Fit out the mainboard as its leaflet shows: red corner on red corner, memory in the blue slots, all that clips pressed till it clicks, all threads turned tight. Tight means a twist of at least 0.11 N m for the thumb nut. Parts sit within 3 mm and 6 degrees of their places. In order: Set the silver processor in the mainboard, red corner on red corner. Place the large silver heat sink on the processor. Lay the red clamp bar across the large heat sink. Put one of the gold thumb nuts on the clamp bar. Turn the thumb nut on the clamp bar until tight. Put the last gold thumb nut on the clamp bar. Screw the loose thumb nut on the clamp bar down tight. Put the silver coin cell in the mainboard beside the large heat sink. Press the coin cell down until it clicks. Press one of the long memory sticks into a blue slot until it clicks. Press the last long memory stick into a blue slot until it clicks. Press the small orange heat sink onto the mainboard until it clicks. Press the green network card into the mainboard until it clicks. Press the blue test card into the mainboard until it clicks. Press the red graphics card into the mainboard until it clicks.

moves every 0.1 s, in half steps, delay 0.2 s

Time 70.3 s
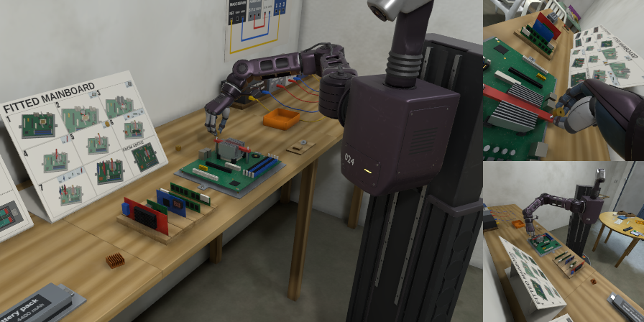C526 R489638586494600500425496434009t512527604i521550605m505548605r491536547l482535543e571581592

R498500500
hold
R500500498
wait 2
R500500498500498498500
R501502496501498496500t502515495
R501504496501498496500
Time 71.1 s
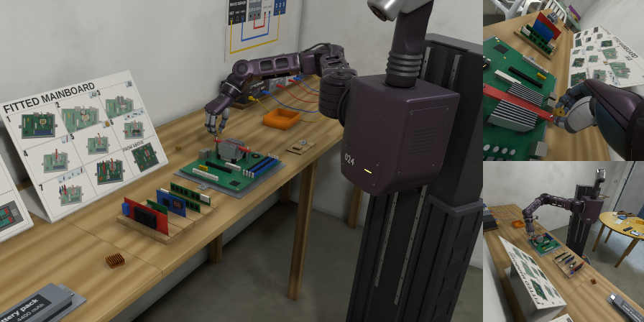C526 R489639586494600500425496434009t512527604i521550605m505548605r491536547l482535543e571581592

R499508496
R498512498
R500512498
R500508498
hold
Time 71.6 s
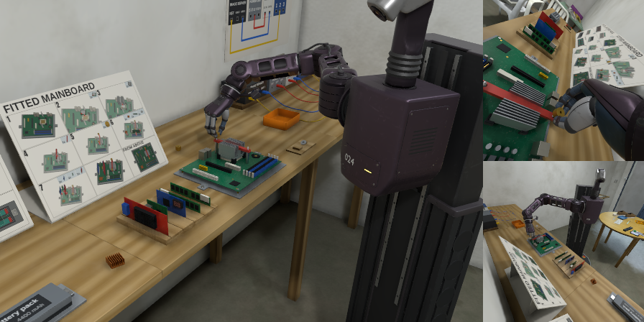C526 R489641586496600501426497433009t512527604i521550605m505548605r491536547l482535543e569581592

Rt503517494i497492497m500492496
Rt504519493i497491497m500491496
Rt504521492i498489496m499490495
Rt502511497i499494498m499495498
Rt499500500i501500500m499500500
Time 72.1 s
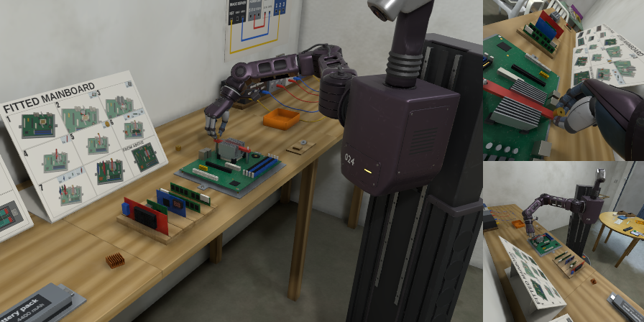C526 R489641586496600501425497433009t512528604i520550605m505547605r491536547l482535543e569581592

Rt499497500i500502500m501503500
Rt500496500i500504500m501505500
Rt500493500i500508500m501511500r500500501l500500501
Ri500508500m500511500r500499504l501498503
Rt501497500i500504500m500506500r500499503l500499503
Rr500499505l501498503
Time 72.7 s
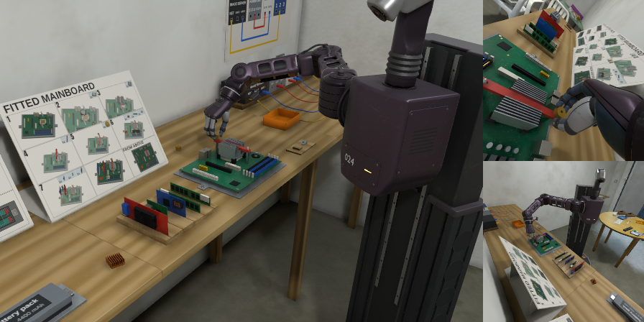C526 R489642586496600501426497433022t512521604i520556605m505556605r491536548l481535543e569581592

R510494490500500498500m500499500r500500503l500499504
R529488477500500492500
R530486483500500492500r500500502
R513492508499500494500l501500501
R491498529l501500501
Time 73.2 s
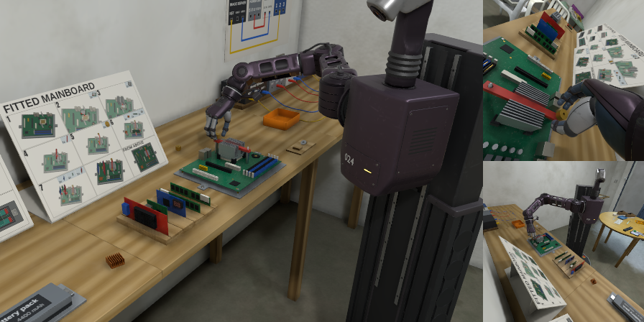C526 R493640584499600500425500433026t513520604i520559605m505559605r491535553l482533549e572579592

R477500534
R471500533r500499501
R471500533m499494498
R467500514m500498499
R459500480i498495500
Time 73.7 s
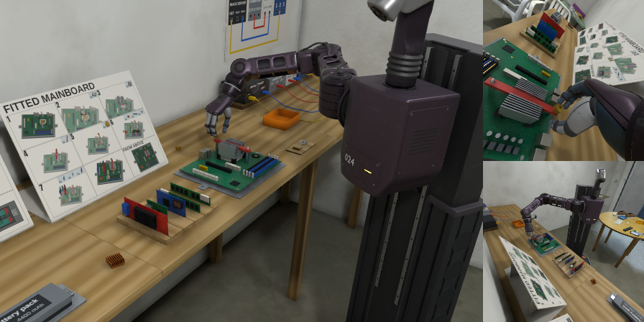C526 R489639590501600500426500433029t513520604i521564606m505560605r491534555l482532550e566581593

R470500454i499499500
R501500449
R527498454m500501501
R536498458
R546500470t508501501
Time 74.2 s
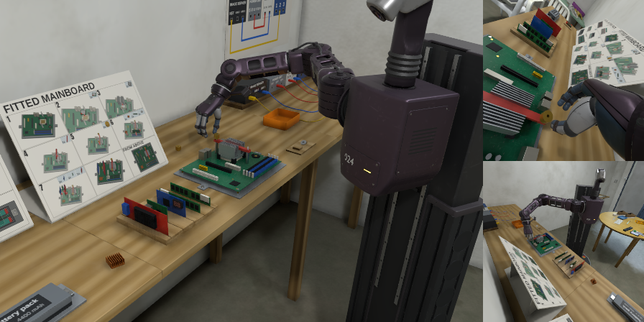C526 R484640585501600500425501433026t509520604i519558605m505558605r491534555l482533550e565580593

R557500499t514505501
R540500526t509506500
R507500536t502502500
R480502533t499500500
R470500529500500500500
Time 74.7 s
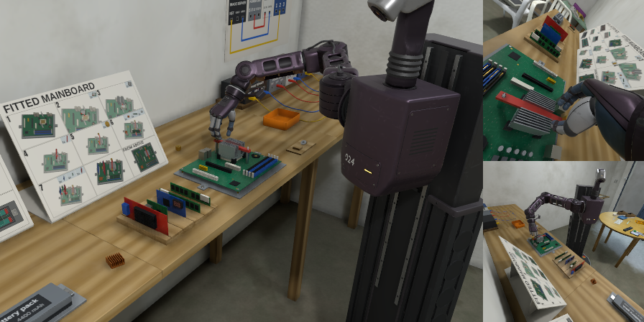C526 R495639584500600500425500433026t515520604i519559605m505559606r491534555l482533550e573579592

R469500533m499495498
R471500533i500499500m499494498
R467502514
R459500478i500496499m500500501
R470498452i500499500m500501501
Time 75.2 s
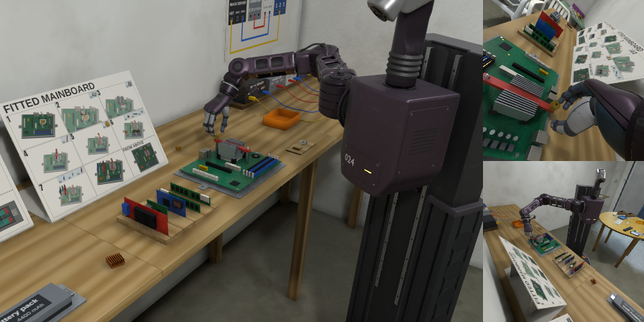C526 R488640592501600499426500433027t513520604i520560605m505558605r491534555l482533550e565582593

R499498449
R527498456
R538498458
R546500470t508500501
R557502499t514503502
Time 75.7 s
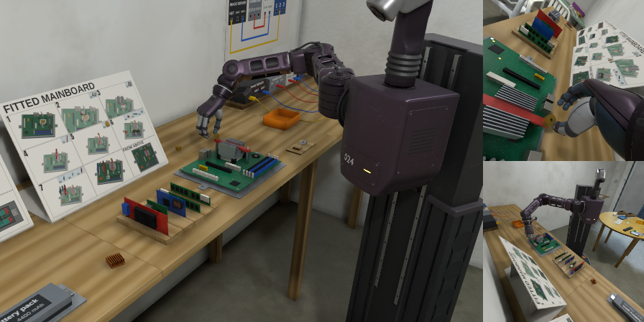C526 R487639582500600500426500433028t500518603i520558605m505559606r491534555l482533550e567579593

R542506528t511502501
R507502536t502501500
R482500533t499500500
R470500529
R467500533m499495498
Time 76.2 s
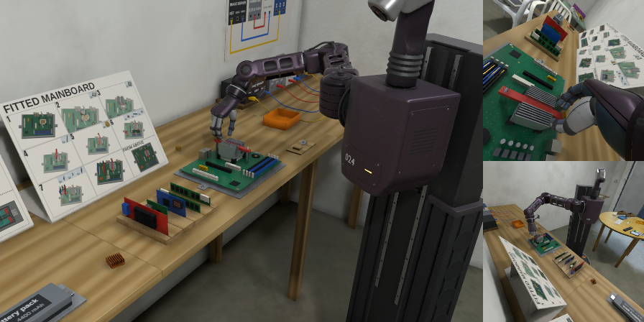C526 R494640586500600499426500433027t515520605i520558605m506561606r491534555l482533550e571580592

R470500531t499500500m499493498
R467500514m500498499
R461500478i499496499
R470498454i500499500
R499498449
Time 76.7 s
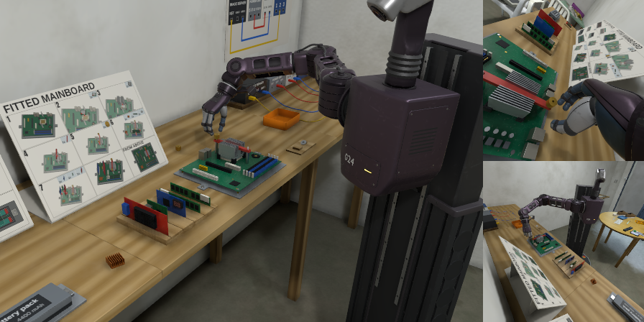C526 R485640590500600499426500433026t513520605i520559605m505558605r491534555l482533550e563582593

R527498454
R538498458
R546498472t509500501
R557500499t514503501
R542504524t514506500
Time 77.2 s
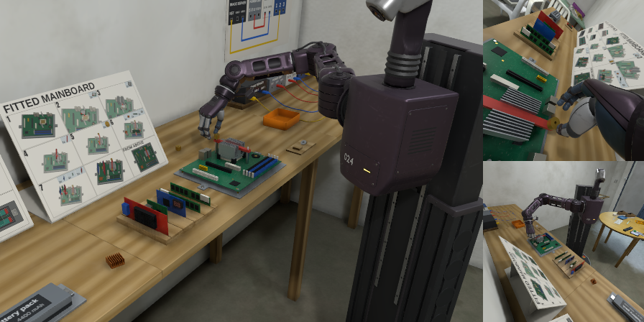C526 R488639582500600500426500433030t498515603i520558605m505558605r491534555l482533550e569579593

R507502536t503502500
R480502533t499500500
R470500529
R469500533m498496500
R471500533m499495499
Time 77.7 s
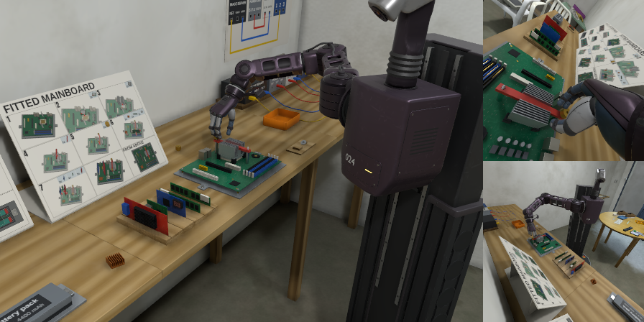C526 R492640587500600499426500433028t513520605i520558605m507563606r491534555l482533550e570581592

R467500514
R459500478
R470498454m500501500
R499498449m500501500
R527498456
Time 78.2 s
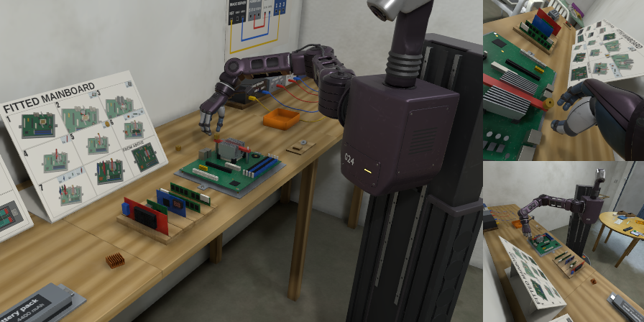C526 R484640589501600499426500433026t512520604i520559606m505558605r491534555l482533550e562582593

R539498456
R546500470t508500501
R557502501t514502502
R542506528t514503501
R507502538t503501500
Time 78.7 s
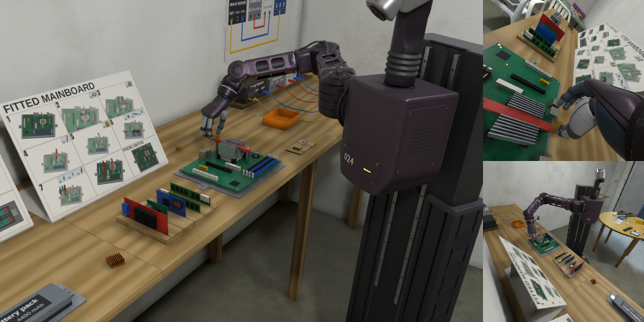C526 R491639580500600501426501433028t508519604i520558606m505559605r491534555l482533550e572579592

R482500531
R470500529t497500500m500499500
R469500533m499495500
R470500531m499494499
R467500512m500498500
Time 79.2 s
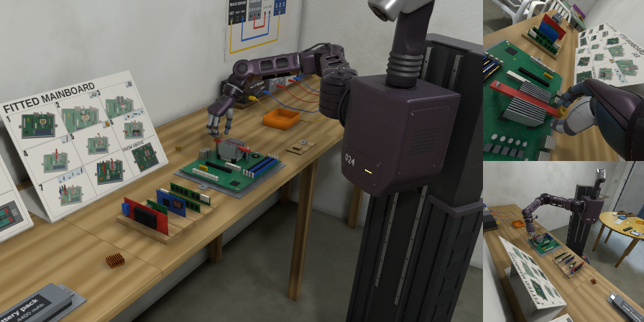C526 R490640589500600499426500433029t513520605i521563606m506560605r491534555l482533550e568582593

R459500478i499495499
R472498454i500499500
R499498449
R527498456i500501500
R536498458t501500500
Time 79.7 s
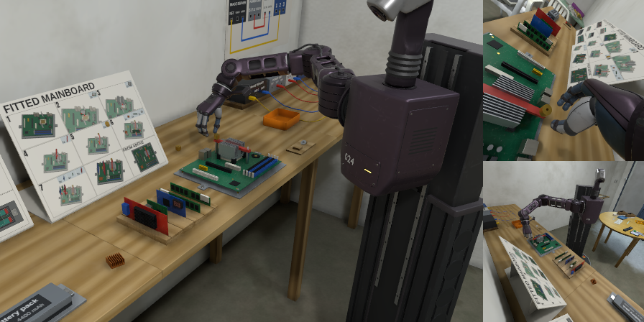C526 R483640586501600500426500433025t513520605i520558605m506558605r491534555l482533550e563581593

R546498474t507500500
R555502502t512503501
R539506530t508502500
R506502536t501501500
R480500531t499500500
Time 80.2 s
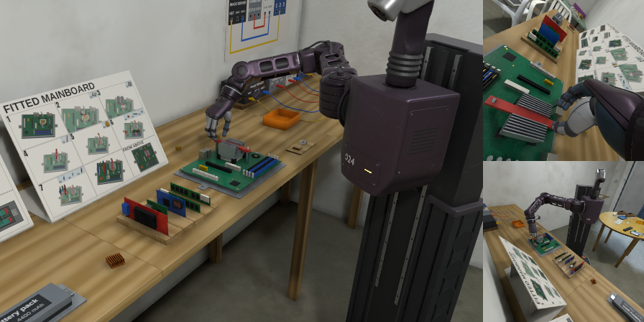C526 R494640583500600500426500433026t514520605i520559605m506558605r491534555l482533550e573580592

R470498529t498500500
R469500533
R472500531m499495498
R477500524i499495499
hold
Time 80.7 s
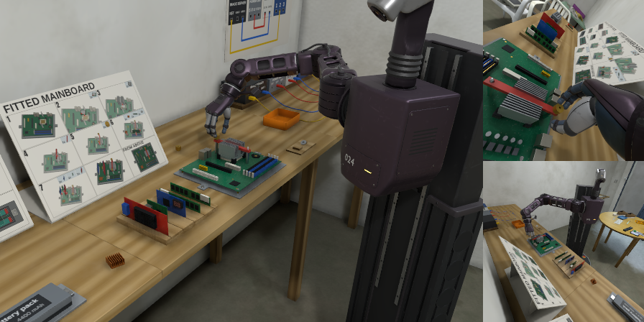C526 R488640591500600499426500433028t513520605i521562606m506559605r491534555l482533550e566582593

Ri500499500m500501501
Rm500501501
hold
R495500495
R480500478
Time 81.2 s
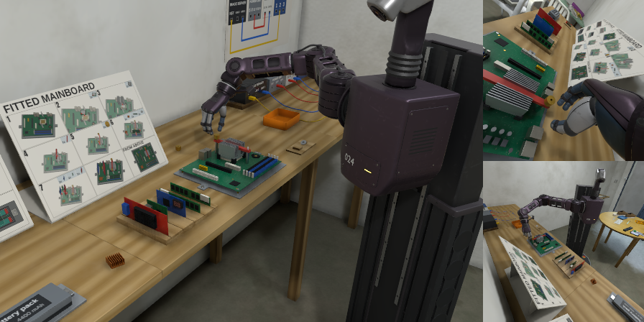C526 R487640593500600500426500433026t513520605i520558605m505559606r491534555l482533550e565582593

R469500458
R487500451
R515500454
R534498458
R542498461500500500500
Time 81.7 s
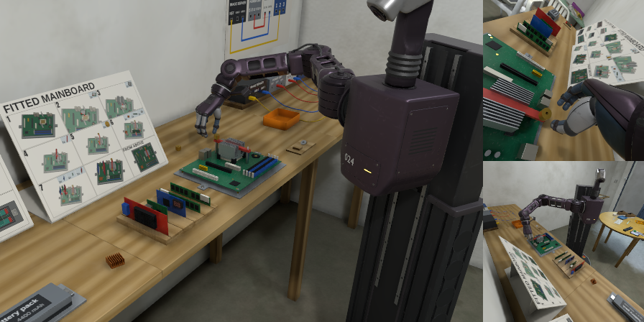C526 R484640585501600500426501433026t512520605i520558605m505559606r491534555l482533550e564581593

R552498483t512502501
R551496512t514508500
R524500533t504503500
R491502537t500501500
R474502532500500500500t498500500
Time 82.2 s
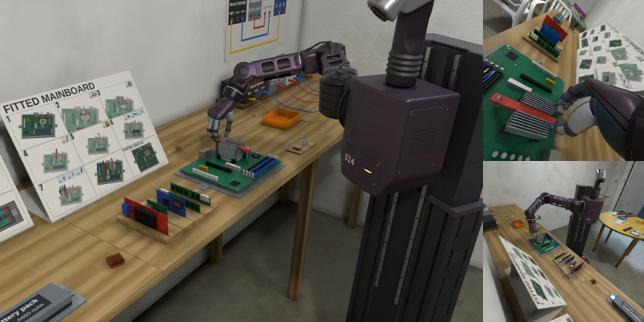C526 R495640583500600501426500433026t514520604i520558605m505559606r491534555l482533550e574580592

R469500533m499497499
R472500531m499494498
R469500527m499496499
R464500497i498494499m500499500
R462498462i499498500
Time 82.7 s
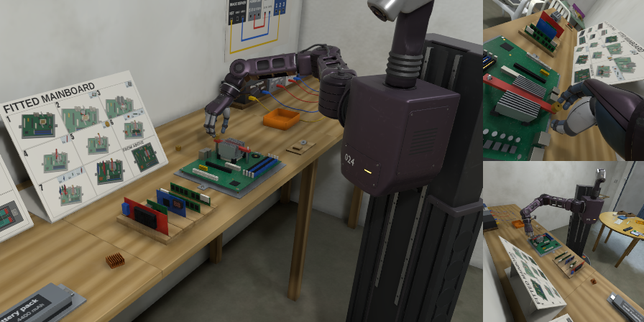C526 R488640591500600500426500433027t513520604i521562606m505559605r491534555l482533550e566582593

R485498448m500501500
R515498454i500501500
R534498458
R542500461
R552500483t512501501
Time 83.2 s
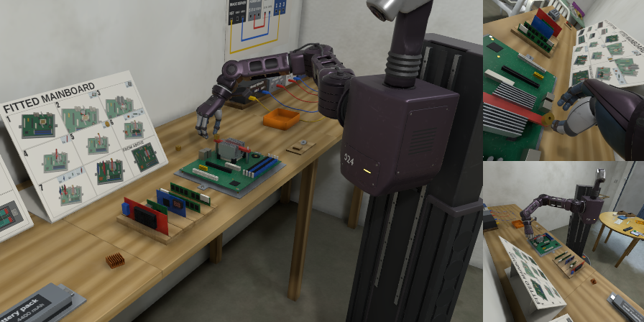C526 R486640583499600501425500433027t502519603i520559605m505559605r491534555l482533550e566580593

R552502514t516506501
R524500533t506503500
R491500535t500501500
R472500529
R469502533t498500500
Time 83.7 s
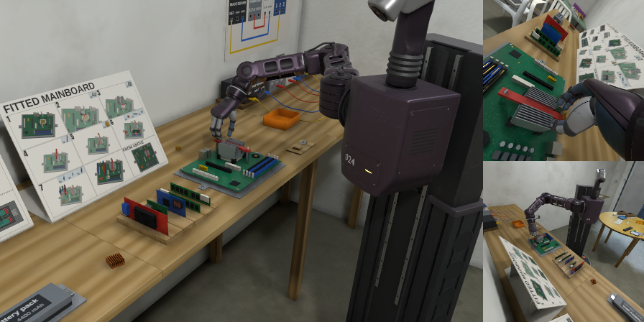C526 R494640585500600500426500433027t515520604i520559605m505560605r491534555l482533550e573581592

R471502533m499494499
R469500527
R464500497i499494499m500499500
R462498462
R485498448i500499500m500501500
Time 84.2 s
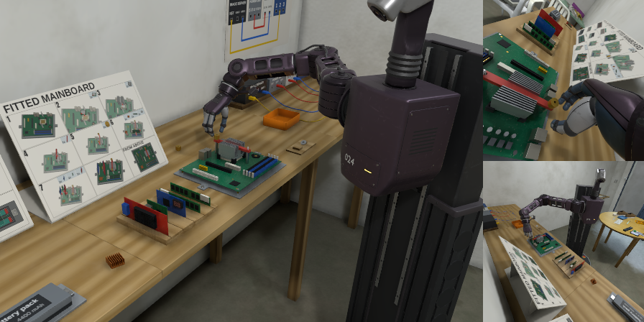C526 R487640592500600500426500433026t513520604i520560605m505558605r491534555l482533550e564583593

R515498454
R534498458i500501500
R540498461
R550500483t512502501
R551500512t514507500
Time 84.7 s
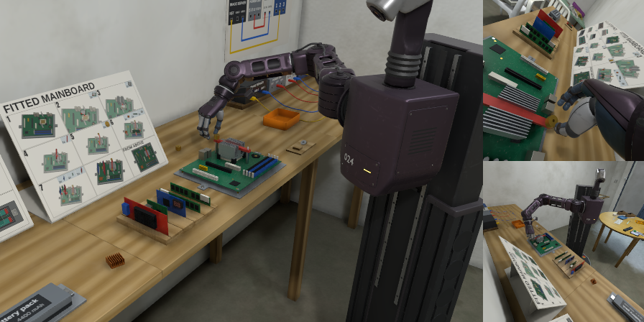C526 R488640582500600501425500433032t502514604i520559605m505559605r491534555l482533550e568580593

R524500533t504503500
R493500535t500501500
R474502530t498500500
R469502533
R469502533m499494499
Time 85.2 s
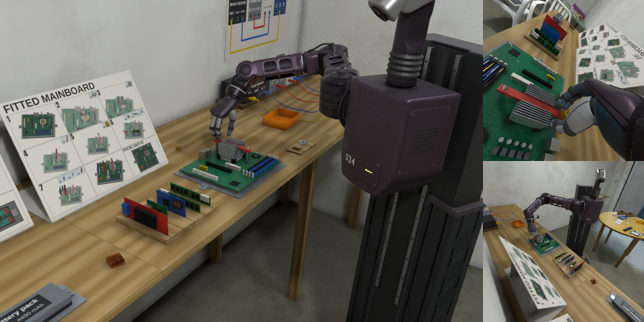C526 R492640587500600500426500433029t514520604i520559605m506564606r491534555l482533550e571581592

R469500527
R464500497i499494500m500499500
R462498462i500498500
R485498448
R515498454
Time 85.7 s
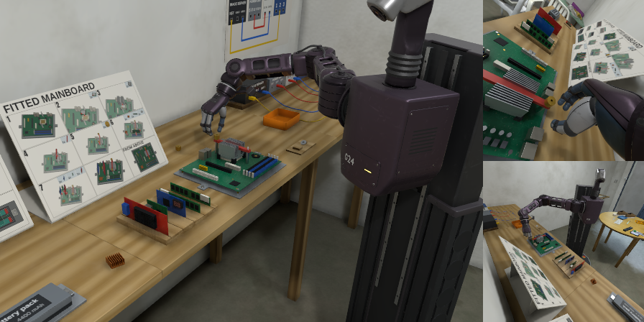C526 R484640589500600500426500433026t513520604i520558605m505558605r491534555l482533550e563582593

R534498458
R542498461
R554500486t512501501
R556504517t515503502
R526504537t506501501
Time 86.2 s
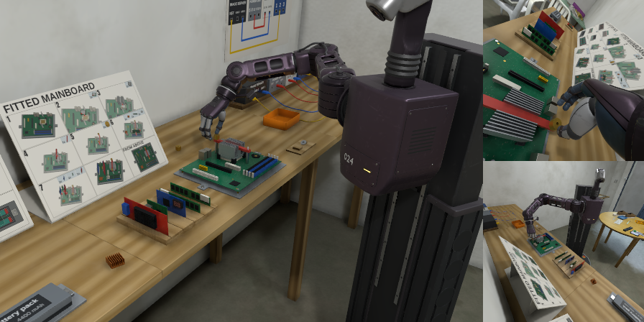C526 R489639581499600501426500433027t505518603i520558605m505558605r491534555l482533550e571580592

R493500535t500501500
R474500530t498500500
R467500535
R467502536m498492498
R466502530m499493498
